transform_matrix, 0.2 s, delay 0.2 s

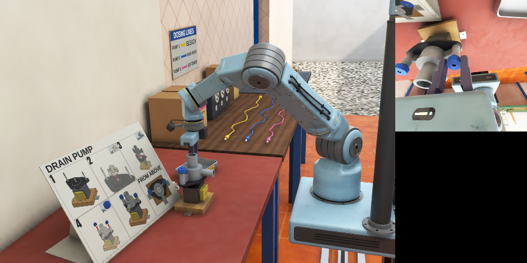R 514 79 153, 1 0 -100, 3 -100 0, 26. Base. Camera 51 1283 643, 33 -89 -30, -94 -33 -5
matrix: 0.999 0.032 0.010 0.514 0.031 -0.999 0.003 0.079 0.010 -0.003 -1.000 0.153; gripper: 0.026
base: 0.000 0.000 0.000

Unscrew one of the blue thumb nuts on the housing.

matrix: 0.708 0.707 0.007 0.522 0.707 -0.708 0.007 0.084 0.009 0.000 -1.000 0.153; gripper: 0.000
